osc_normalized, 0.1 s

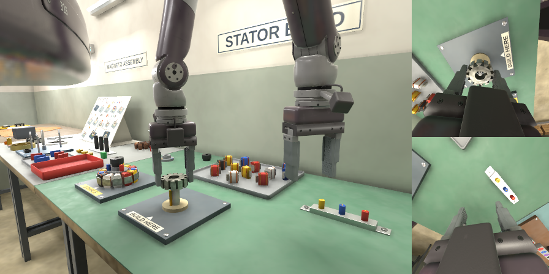R 515 38 113, 0 0 -100, 99 -14 0, 68. L 288 200 82, -1 0 -100, -100 5 1, 59. Base. Camera 181 -310 259, 33 93 -17, 94 -34 -2

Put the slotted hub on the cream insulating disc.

[0.000, 0.000, 0.000, 0.000, 0.000, 0.000, -0.45, -0.001, -0.002, -0.013, 0.000, 0.000, 0.000, -0.02, 0.000, 0.000, 0.000]
